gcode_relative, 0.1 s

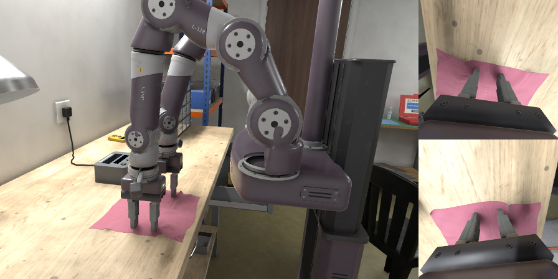R 348 6 166, 0 -1 -100, -100 -2 0, 40. L 345 187 167, 0 1 -100, 100 2 1, 40. Base. Camera 105 785 562, 14 -95 -27, -99 -16 4

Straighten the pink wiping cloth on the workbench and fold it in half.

T1 G91 G1 X0.4 Y0.0 Z-0.2
T2 G91 G1 X0.1 Y-0.2 Z-0.4
